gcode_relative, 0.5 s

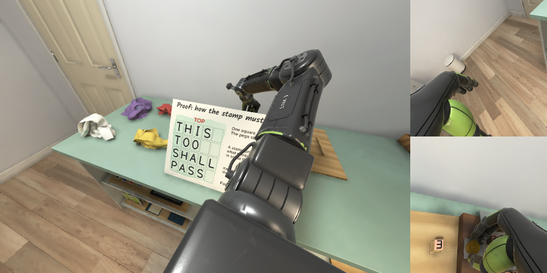R 195 -802 58, 0 0 -100, -36 -93 0, 21, tips 14 27 124, 24 64 125, 6 63 126, -9 40 59, -22 40 53. L 525 267 245, 0 0 -100, -100 0 0, 96, tips 15 12 123, 21 -106 124, 4 -106 125, -13 -107 122, -28 -104 102. Base. Head -60 40. Camera 63 -76 486, 38 -66 -65, -87 -50 0

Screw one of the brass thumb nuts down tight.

T1 G91 G1 X0.0 Y0.0 Z-0.3 A0.3 B0.2 C39.7 S32.3
T1 M100 (thumb) 0.8 -1.8 0.1
T1 M100 (index) -0.9 4.2 0.2
T1 M100 (middle) 0.0 5.6 0.2
T1 M100 (ring) -0.9 1.1 5.7
T1 M100 (little) -0.2 -1.0 3.9
T2 G91 G1 X-0.7 Y0.2 Z0.3
